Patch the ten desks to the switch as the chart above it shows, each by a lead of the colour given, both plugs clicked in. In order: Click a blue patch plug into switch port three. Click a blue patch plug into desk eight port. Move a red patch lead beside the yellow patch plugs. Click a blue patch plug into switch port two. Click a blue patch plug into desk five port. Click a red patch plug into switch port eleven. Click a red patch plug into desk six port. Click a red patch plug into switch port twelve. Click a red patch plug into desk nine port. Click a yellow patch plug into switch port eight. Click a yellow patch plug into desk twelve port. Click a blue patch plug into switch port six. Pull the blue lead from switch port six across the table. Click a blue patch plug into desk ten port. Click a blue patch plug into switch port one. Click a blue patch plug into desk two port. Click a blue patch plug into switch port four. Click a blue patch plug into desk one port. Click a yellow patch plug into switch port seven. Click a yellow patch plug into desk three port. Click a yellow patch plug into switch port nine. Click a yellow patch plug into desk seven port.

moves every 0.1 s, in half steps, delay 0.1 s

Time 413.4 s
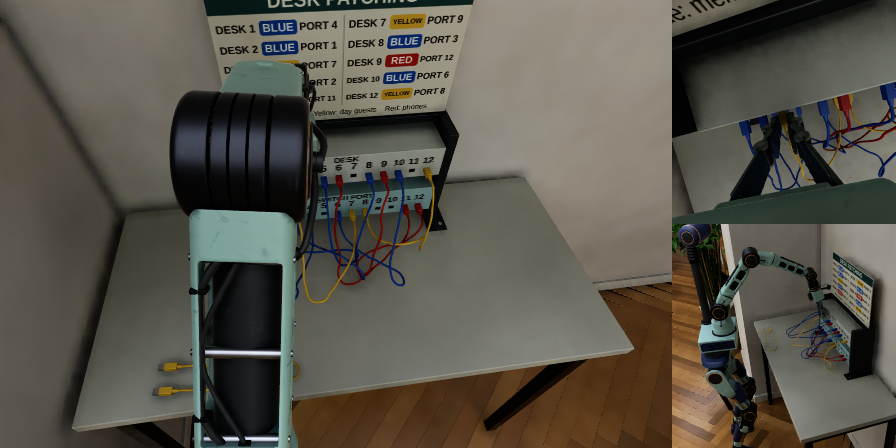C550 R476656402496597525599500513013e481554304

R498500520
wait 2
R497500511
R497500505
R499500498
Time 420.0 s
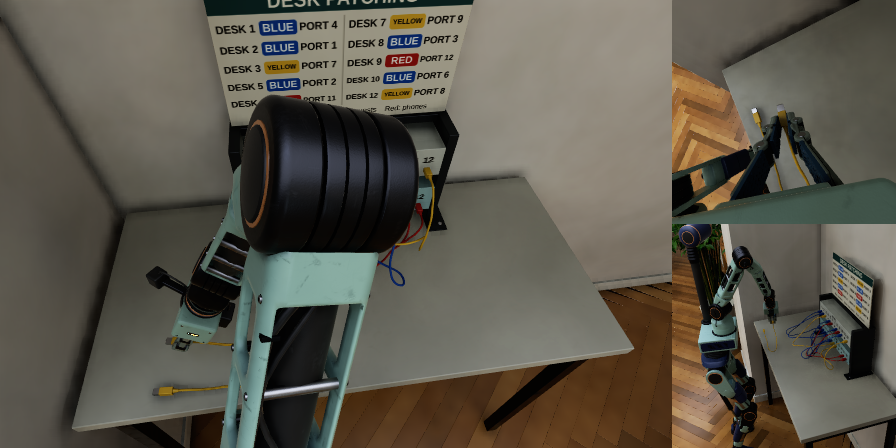C550 R429683327455589505509499600013e495548292

R576428542499528498500e472460408
R577432541500526500500
R581436538499526502500
R585438539501526504500
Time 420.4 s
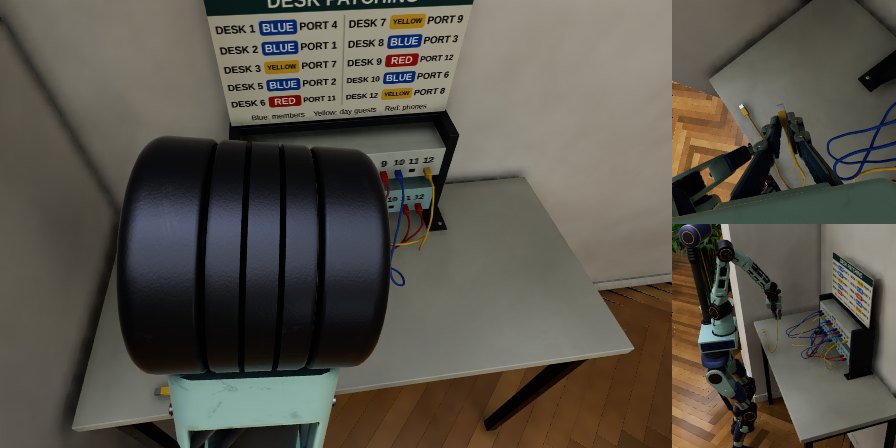C550 R448665337458589514532500595013e488538268

R589444538502526506500
R593450538502526506500
R595454536502526506500
R596458533504526505500
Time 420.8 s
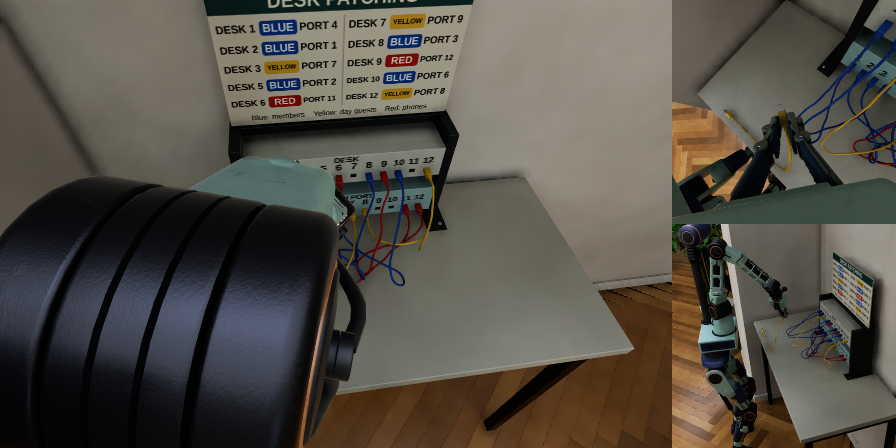C550 R468654346457587524550500587013e485537262

R598464533503526503500
R602468531502528501500
R606472530501528502500
R603476529501526502500
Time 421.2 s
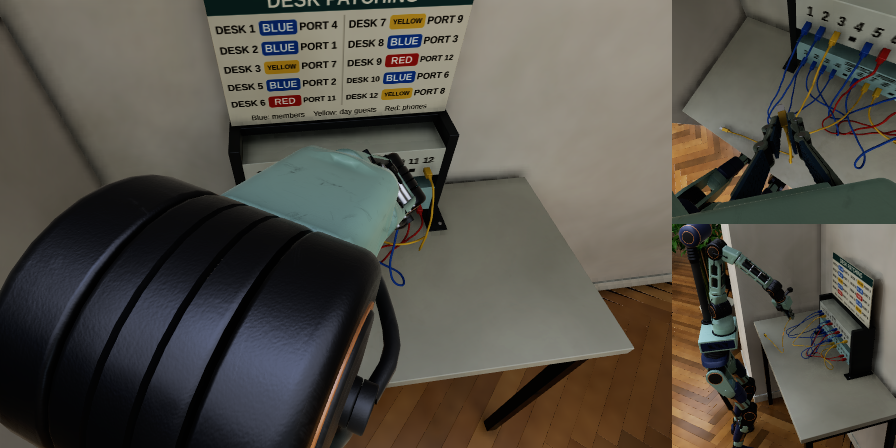C550 R488647352461586533565500576013e487537261

R605480528502526499500
R605482528501528498500
R605484528499528498500
R604486533500526500500
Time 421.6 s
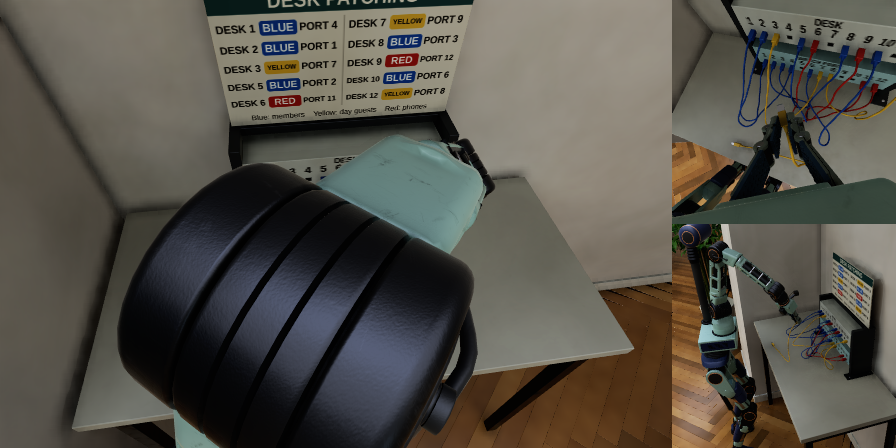C550 R511643358468586540579500562013e494538263

R604488539502526499500
R600488547501528498500e548518519
R592490553501528498500
R580492570502528499500
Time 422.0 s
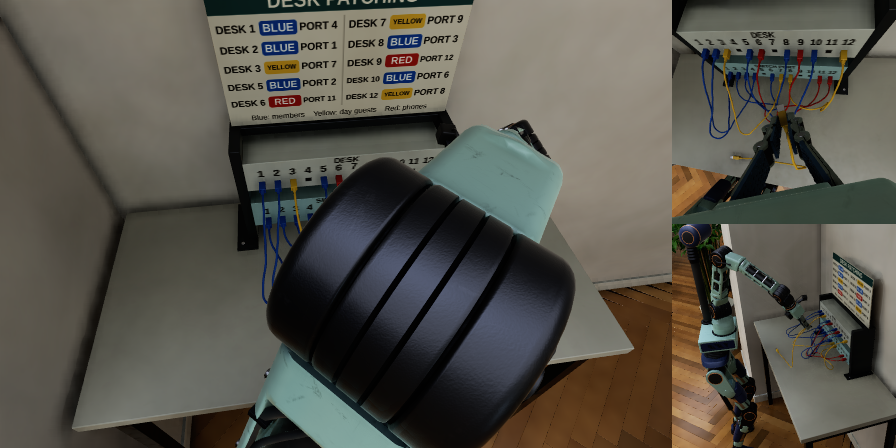C550 R534640368477586546590500545013e505542268

R561498584502528499500
R536508598501528498500
R513522603501526498500
R499550586502522499500
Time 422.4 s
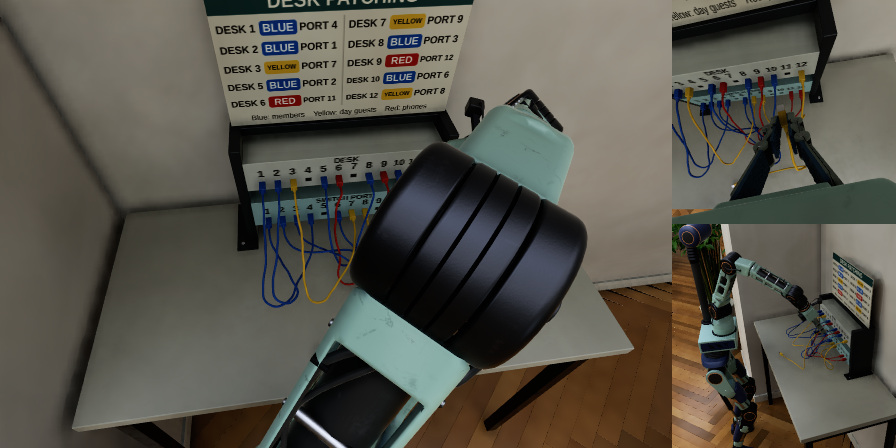C550 R546641387487586549597501525013e513548279

R495576564502518499500
R495596539502512499500
R491606519502506499500
R482608510
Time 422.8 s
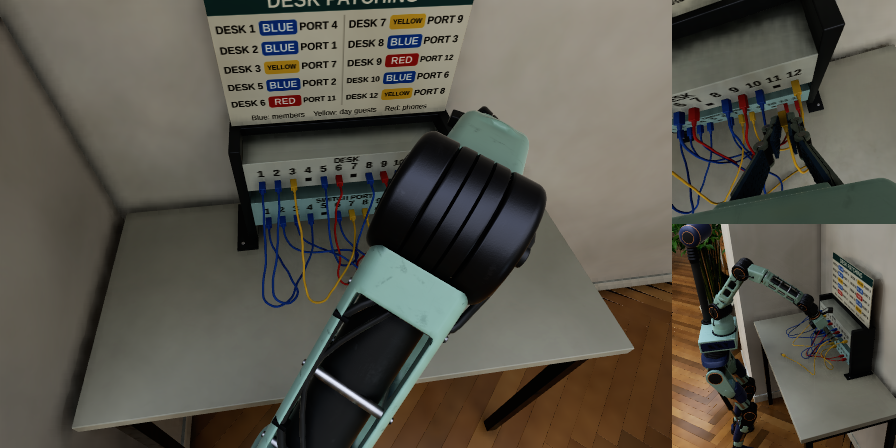C550 R545662399492586551599501514013e518558294

R469602507
R445586506
R430566503
R433542500
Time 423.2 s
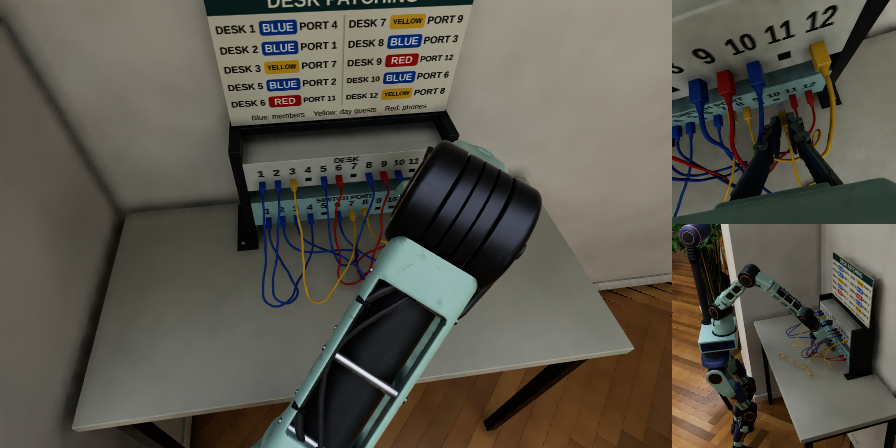C550 R537679400493586551599500514013e521564298

R448526501
R470514505
R488510508
R497506509
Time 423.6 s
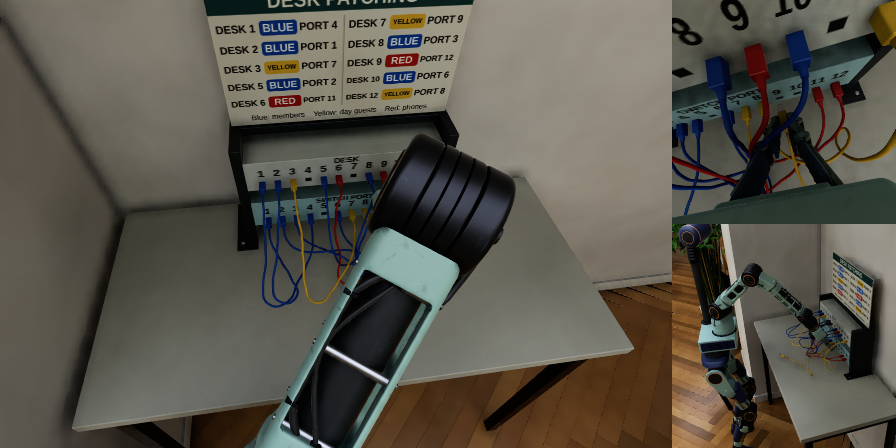C550 R527685402493586551599500514013e518565303

R500504508
hold
hold
hold
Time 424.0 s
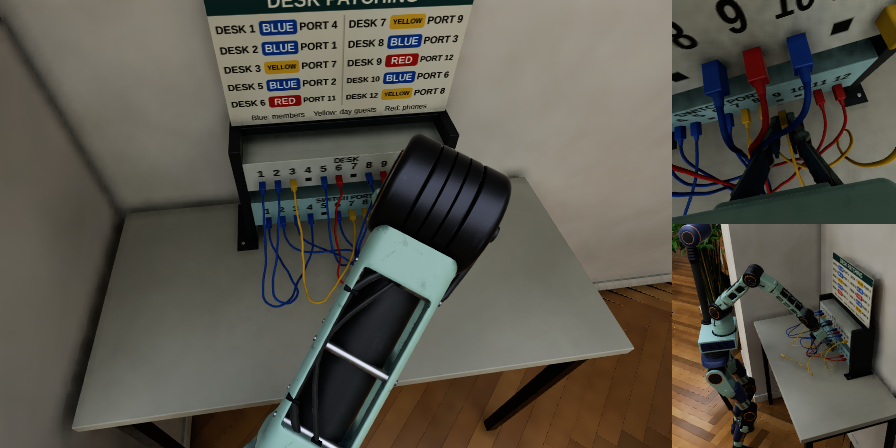C550 R527685402493586551599500514013e518566303

hold
R497502505498500499500
R498504507496500499500
R497506509
R500504508
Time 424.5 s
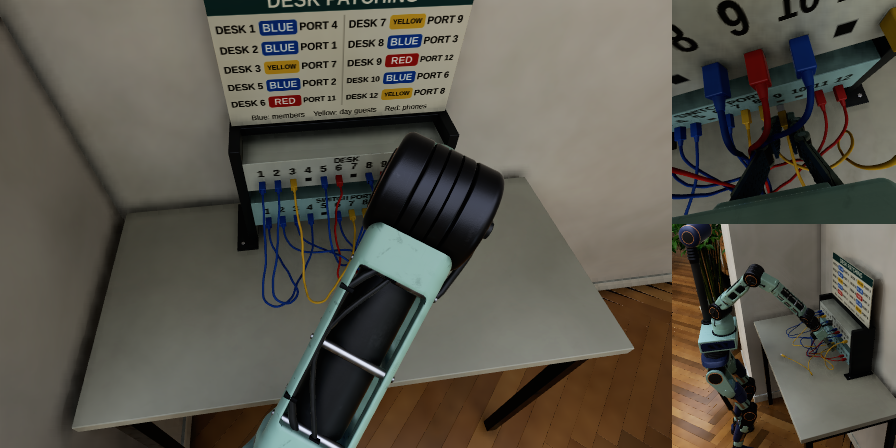C550 R527686403493587549599500514013e517566305

R500504508
R499506509
R499504509
R499502509
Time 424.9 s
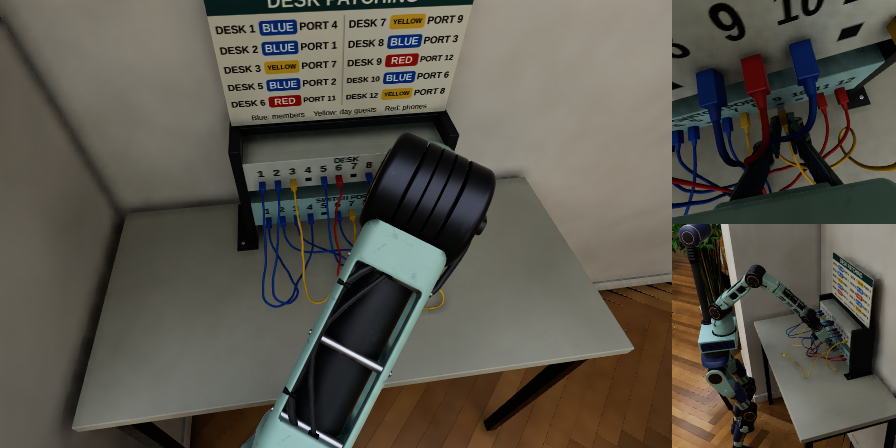C550 R527686405493587550599500514013e516567306

R499500509
R498500507
R498500507
hold
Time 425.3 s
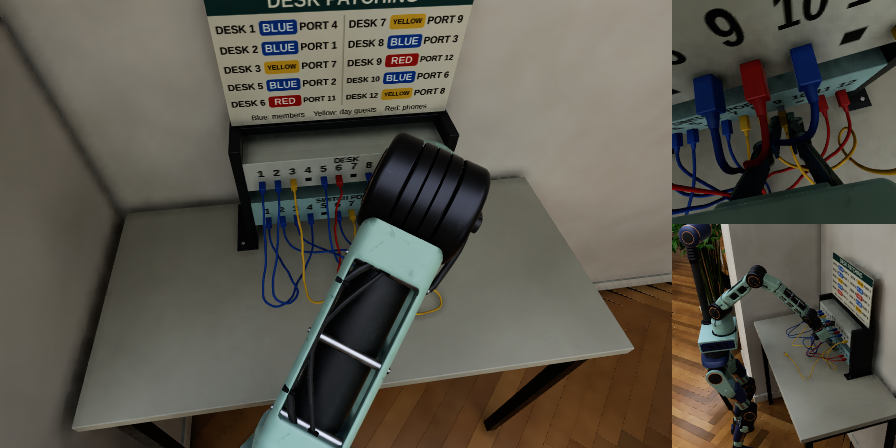C550 R527687406493587549599500514013e516568307

hold
R497500509
R498500513
R495500518
R496500522
R496500526
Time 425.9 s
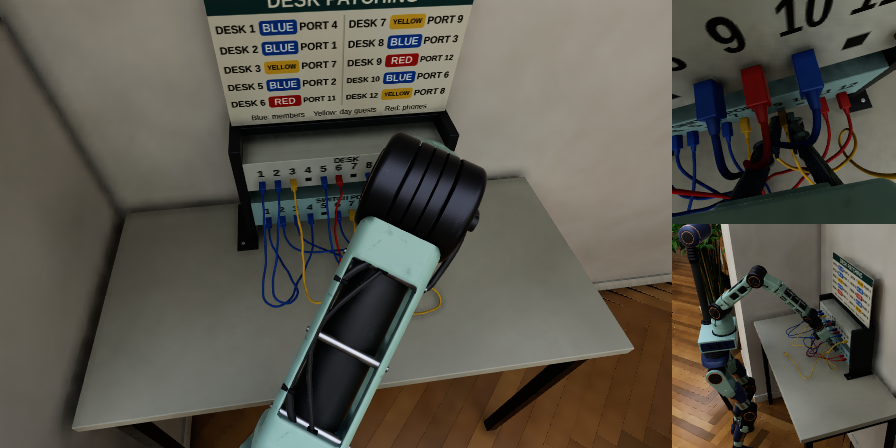C550 R527687407493587549599500514013e515568308

R495500531
R495500525
R496500522
R496500516
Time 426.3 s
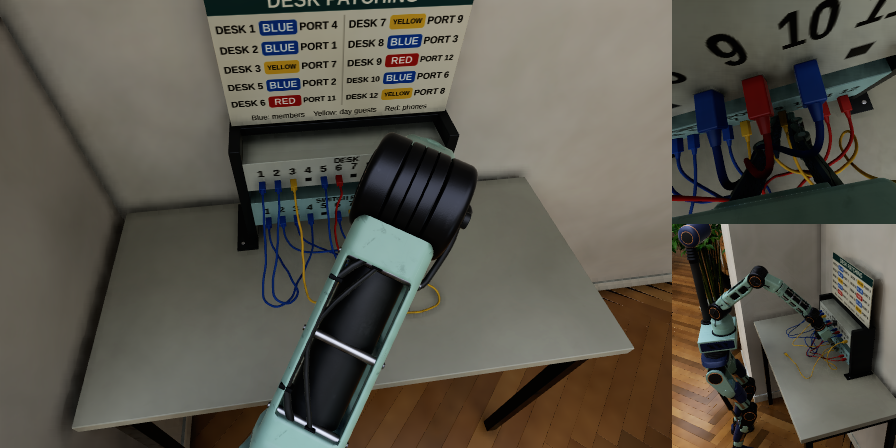C550 R527687408493587548599501514013e514570310

R498500507
R498500501
R499500498
hold
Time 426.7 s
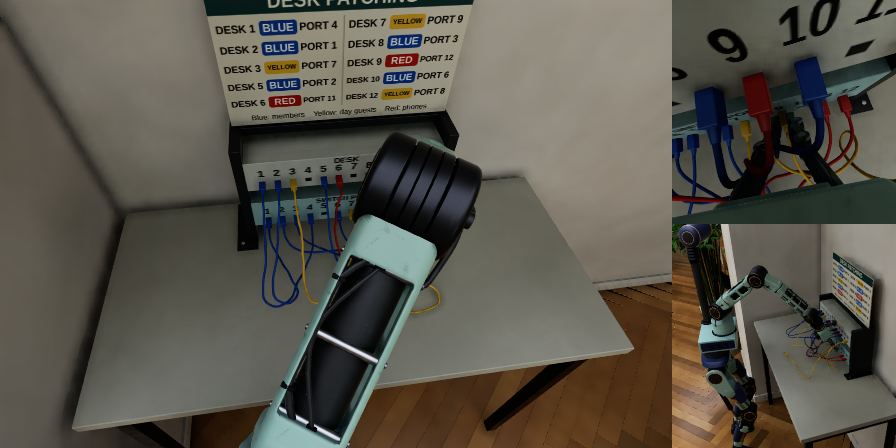C550 R527687408493587550599500514013e515569309

hold
R499500496
hold
R500500494
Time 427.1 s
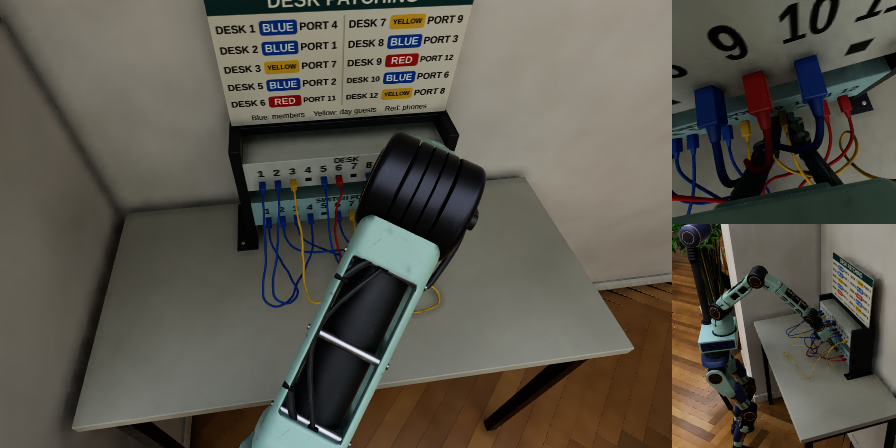C550 R527687408493586550599500514013e516569308

R500500494498500501500
hold
hold
R500500494498500501511
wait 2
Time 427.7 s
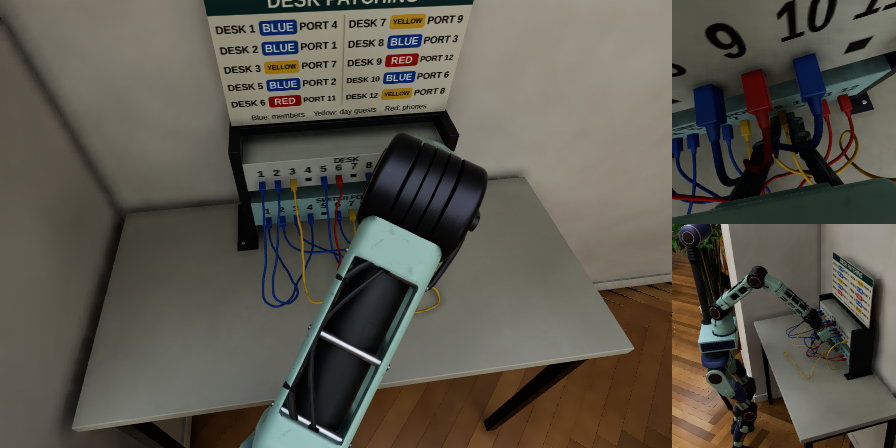C550 R527687407492587550599501514022e516569308

R498500501
R503490495499500498500
R509470483
R532454474
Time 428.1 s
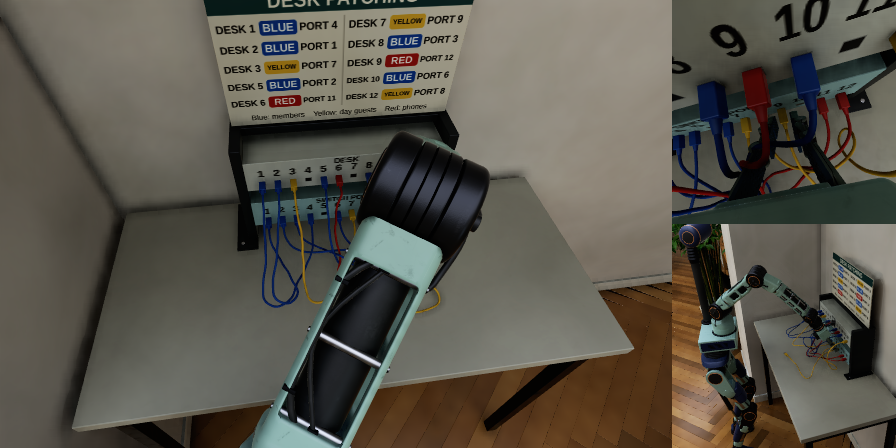C550 R528684406493587549599500514024e516566306

R560446471
R572438476
R567424481
R545412484498496501500
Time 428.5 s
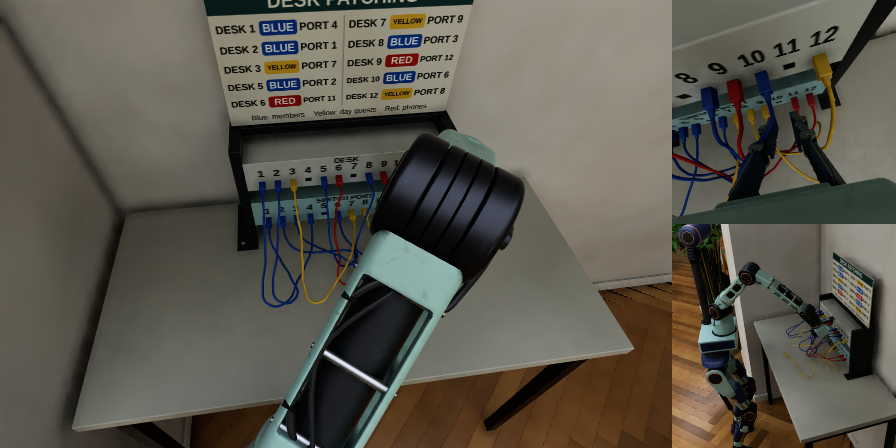C550 R541670400493587550599500514024e518561297

R521402481498490501500
R500414473498480499500
R485436465498470499500
R477466459496466499503
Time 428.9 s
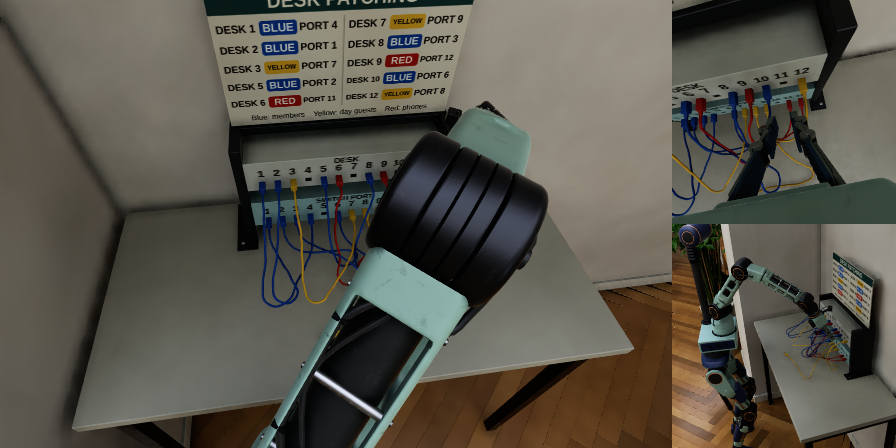C550 R543653396488587547597500524024e517556291

R472490456496464499500
R468508457496464499500
R468518457496462499500
R469520459495462497500
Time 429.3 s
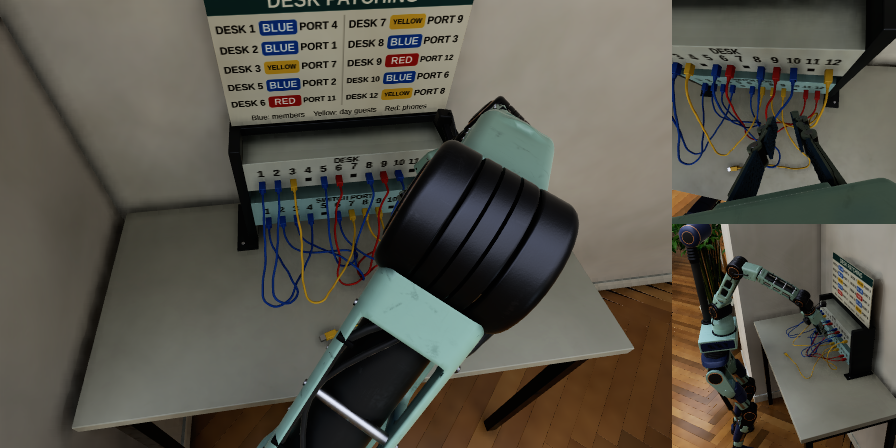C550 R536651385476589539585500553027e518553285

R468524457495462497500
R467524460495464497500
R469524459496464499500
R467524460498464499500
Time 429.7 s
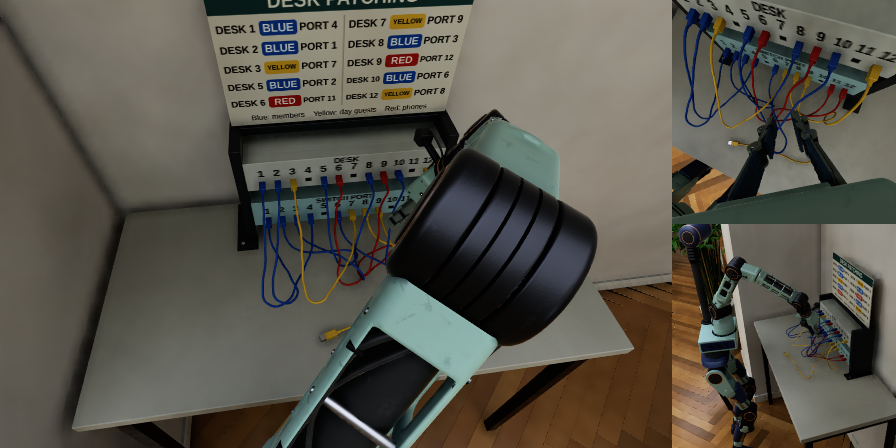C550 R529656376468590528566500575027e520554284

R467524460497464497500
R466522458497464497500
R466524458497462497500
R469524459499464496500
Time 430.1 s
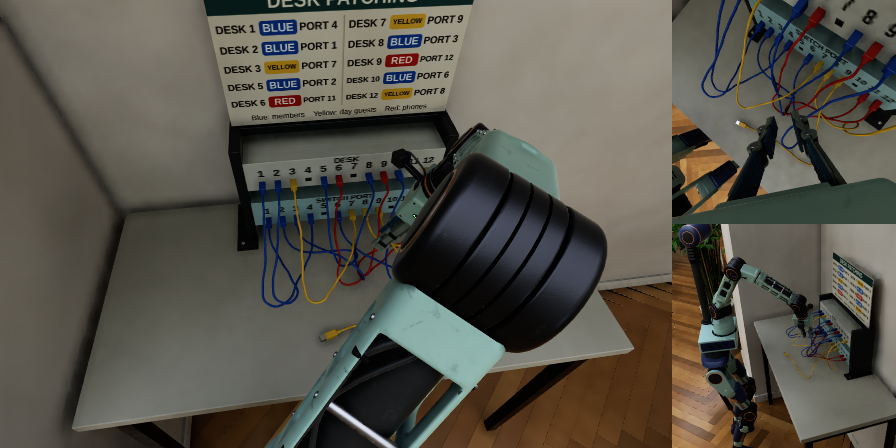C550 R522661368464591519546500589027e520554283

R467524460499464496500
R464524459496462495500
R465522461497464497500
R465522461499464496500
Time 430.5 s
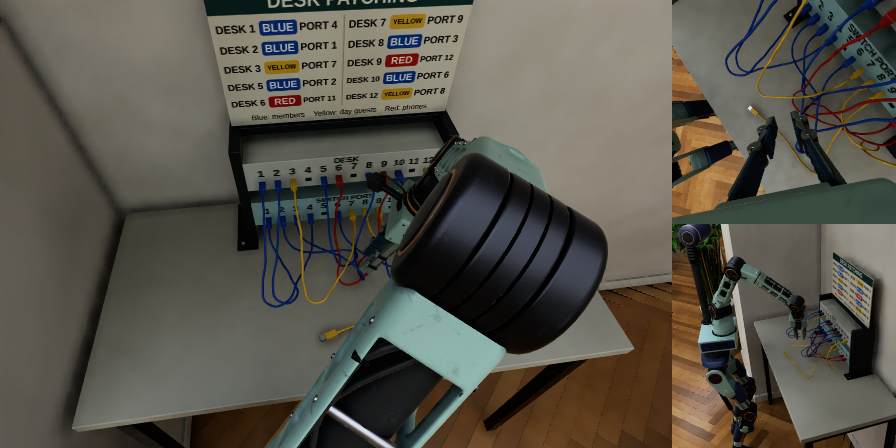C550 R515666359464593507520500598027e520553282

R466524458499464496500
R464524459499464496500
R467526460499464496500
R467532462501464496500
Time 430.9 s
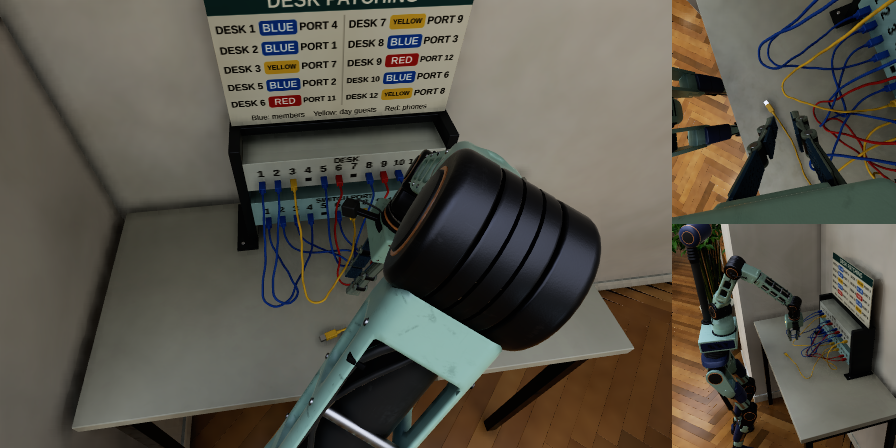C550 R507671350465594497492500600027e519552282

R465542461501462496500
R470556465501466496500
R478572475501470496500
R487570485499478498500
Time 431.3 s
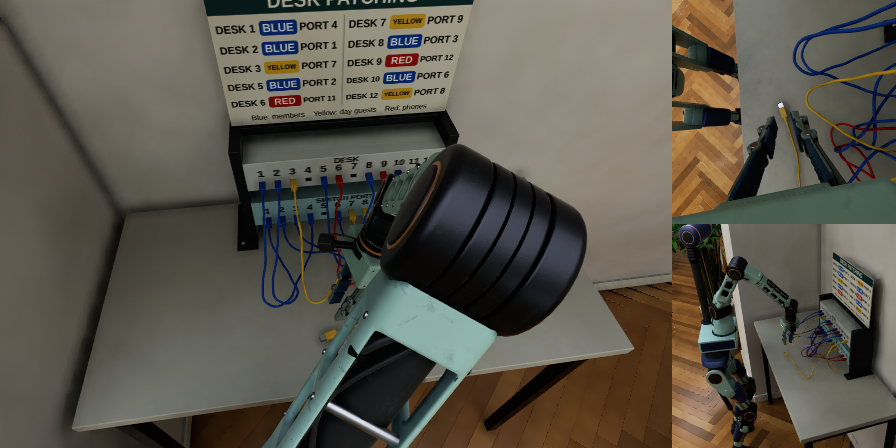C550 R501682341470595489466500594027e519554285

R494558494500488500500
R499536498
R500514500
hold
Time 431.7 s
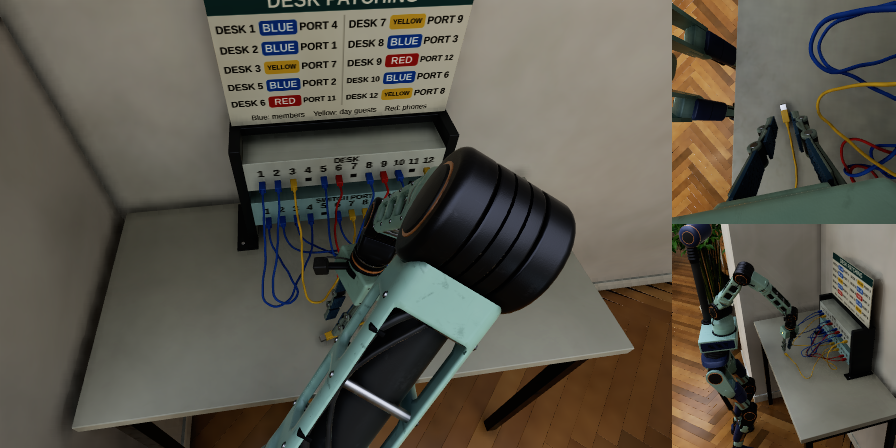C550 R499693340471595487458500591027e522560292

hold
R503522503
R506544505500502500500
R507550502500504500500
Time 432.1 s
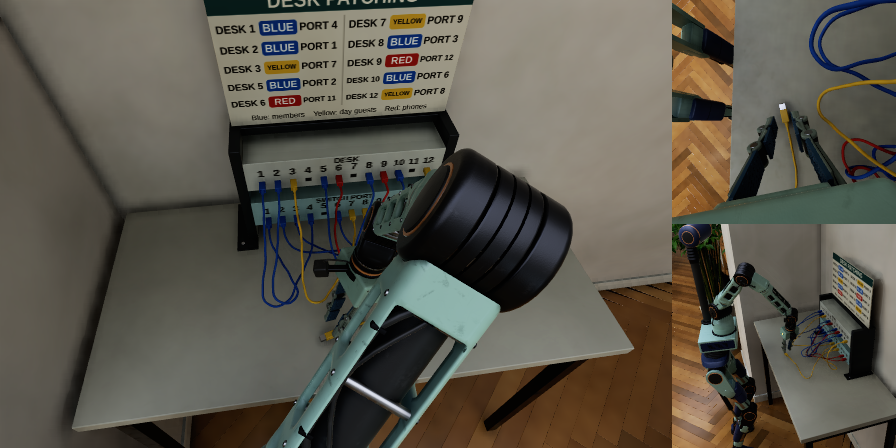C550 R500698341472595487459500591027e524563295

R504542501
R500530500
R501520502
R500510500
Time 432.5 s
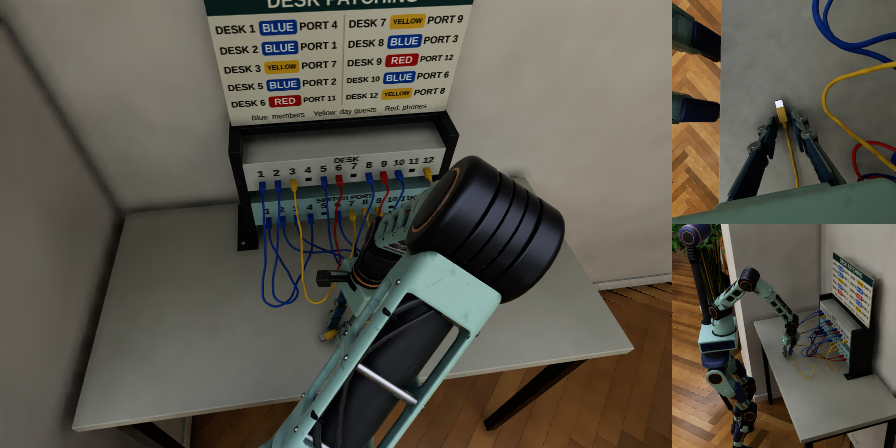C550 R500705341471595487460500592027e526567298

R500508500500502500490
R500508500500502500490
R500508500500500500490
R500508500502500499478
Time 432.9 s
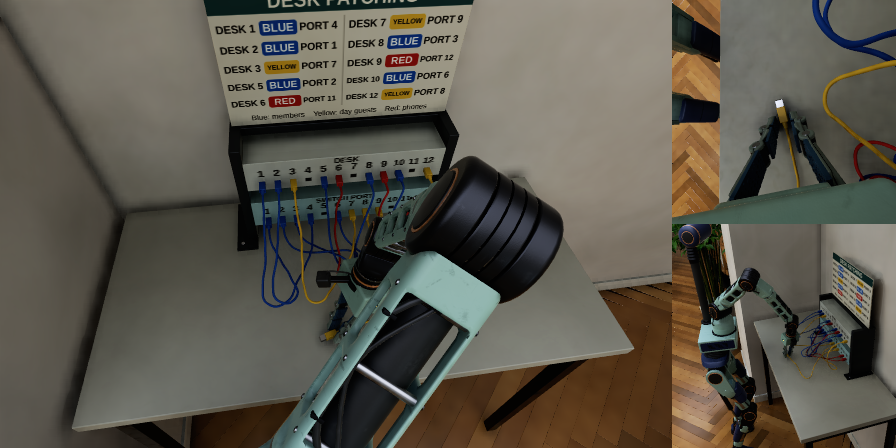C550 R501705341472595487460500592017e526567298

hold
R499506502
hold
hold
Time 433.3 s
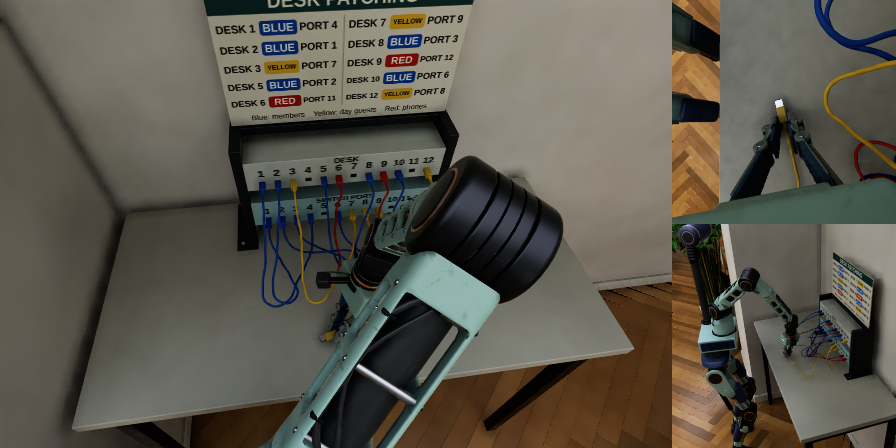C550 R501705340472595488460500592013e526567298

hold
hold
R499506502500500500510
R499506502500500500508
hold
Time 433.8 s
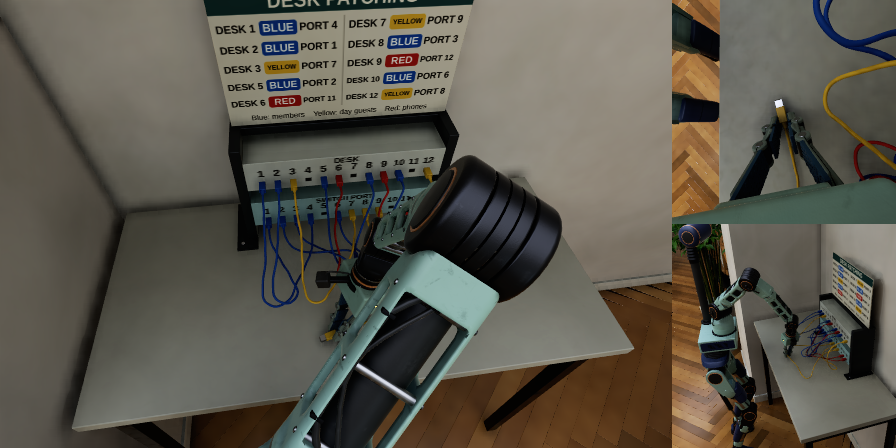C550 R501705341472595487460500592018e526567298

hold
R497506497
R492504494
R487504491501500502490
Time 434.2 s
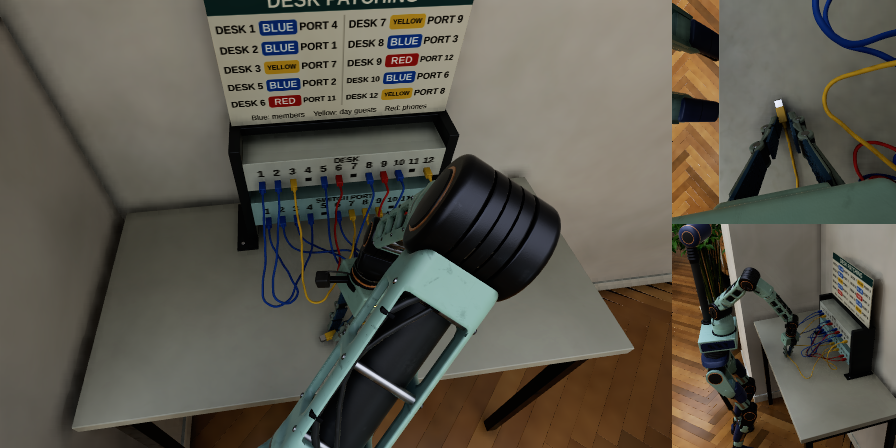C550 R500705341473595488460500592020e525566298

R488506493501500502490
R495506497501500502485
hold
hold
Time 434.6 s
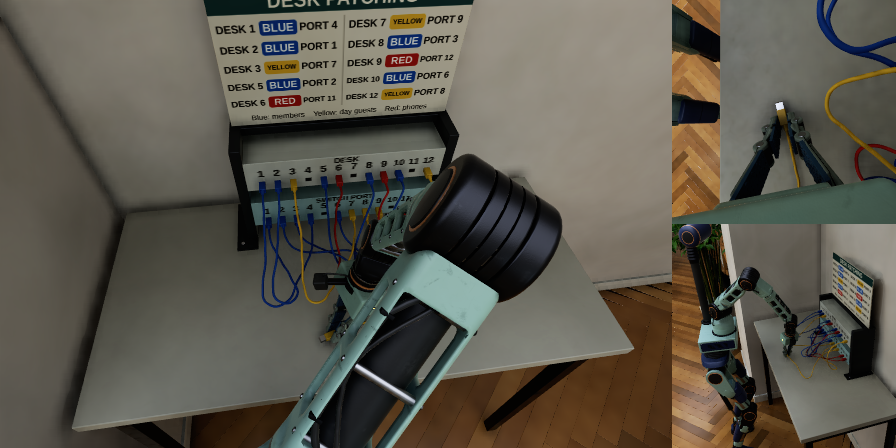C550 R499705340472595488460500592013e526566298

hold
hold
R496480499498504501500
R496452501498508501500
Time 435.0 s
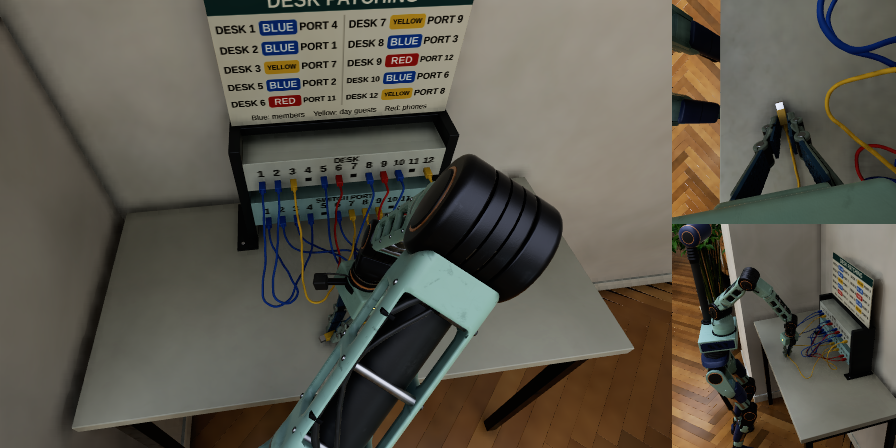C550 R499704340472595488461500592013e525565297

R501422504500514500500
R504408505501522502500
R505402509501526502500
R506408513498528501500
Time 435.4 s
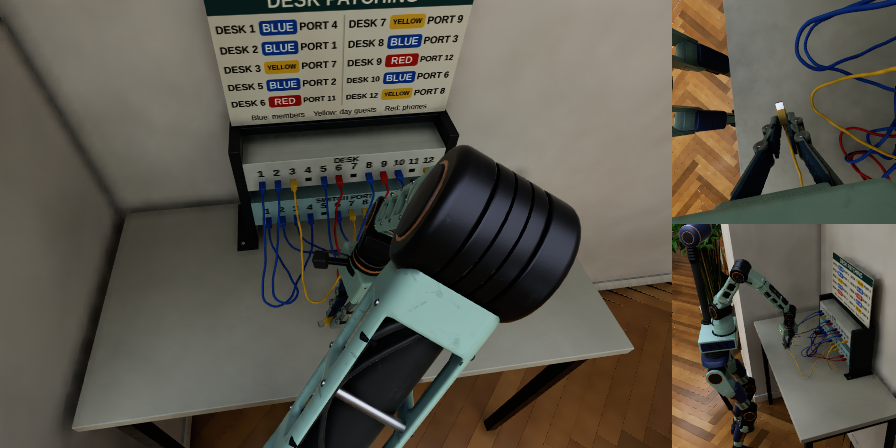C550 R500687341471595493473499596013e521557289

R508432519498530501500
R509454522501534502500
R510470524501538502500
R511474528500538500500
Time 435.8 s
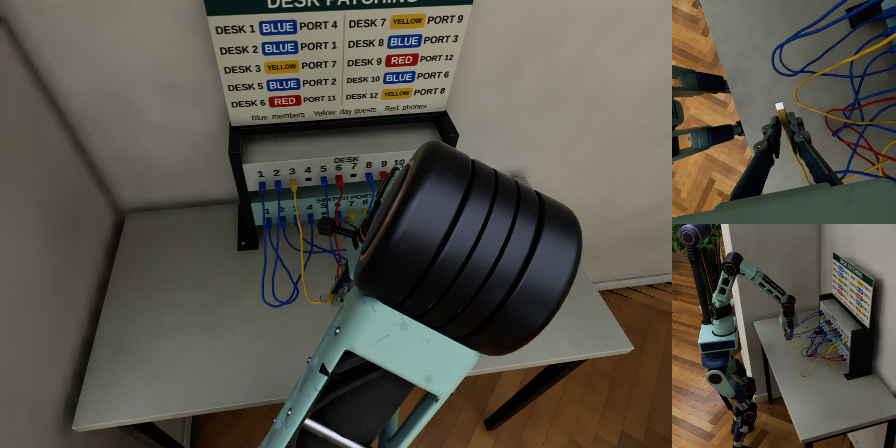C550 R502673346469595501502500600013e513548279

R510478532500538500500
R511480534500538500500
R511478536500538500500
R510478539500538500500
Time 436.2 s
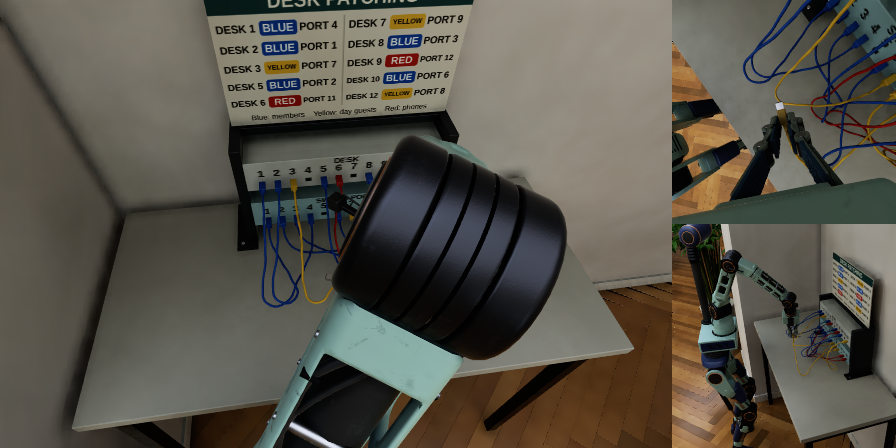C550 R504668353471595509530500595013e510547279

R510480541500536500500
R510480541502536499500
R512478545502538499500
R510478545500538500500
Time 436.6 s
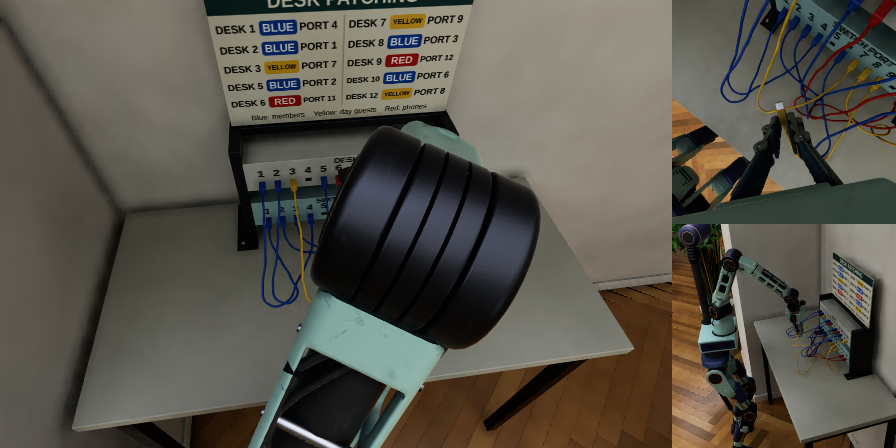C550 R506664361474595516553500585013e508546280

R508480548500538500500
R508480548502538499500
R508480548502538499500
R509480550502536499500
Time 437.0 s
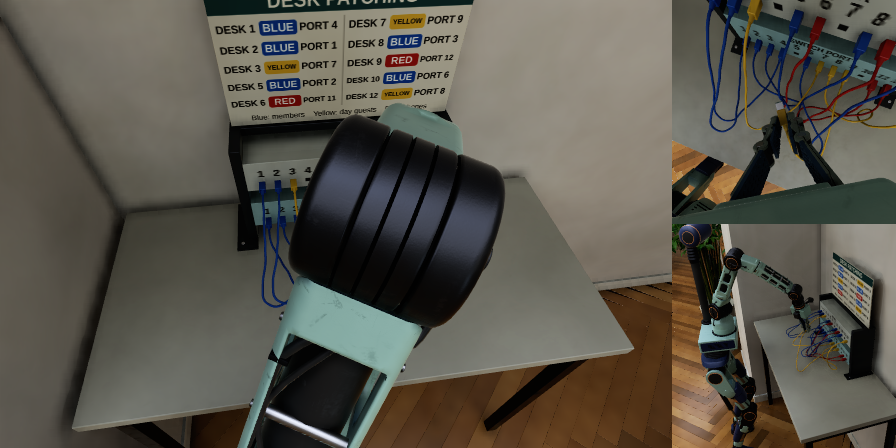C550 R508659372480595523575500566013e505546282

R510480551500536500500
R509480550500538500500
R508480552500538500500
R506482553502538499500
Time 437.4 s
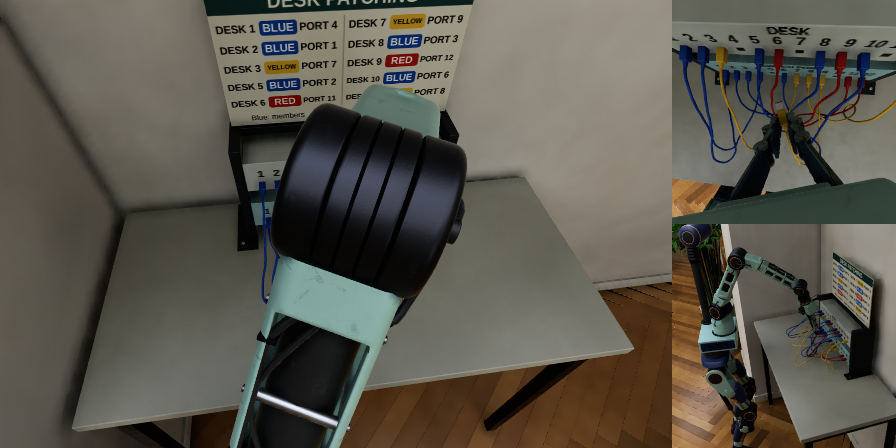C550 R510655383487595527591500542013e502547287

R506488553502536499500
R503492549502530499500
R500500548500522500500
R498506540500514500500
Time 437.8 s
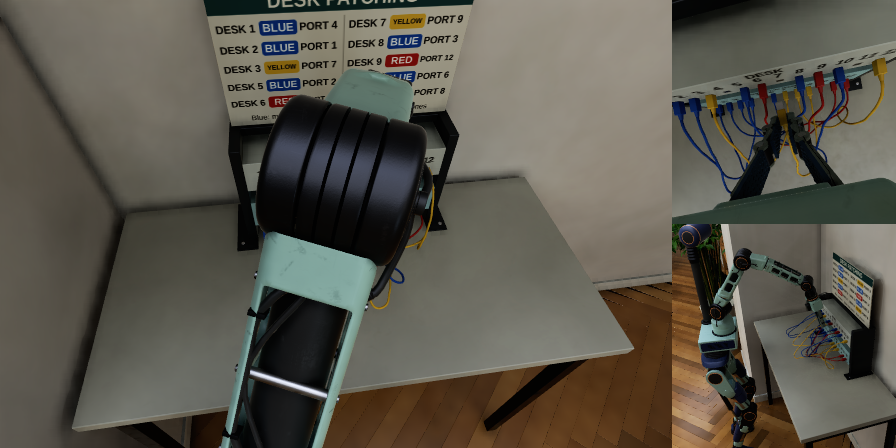C550 R511652395495595530598500518013e498550294

R498508528
R501506516502502499500
R500506508
R500504506
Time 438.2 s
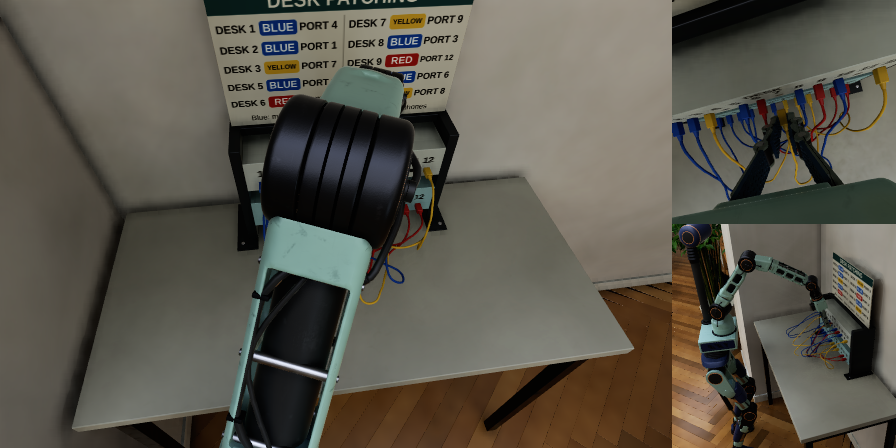C550 R510654400496595530599500513013e498553299

hold
hold
hold
R499502504
R500506508502500501500
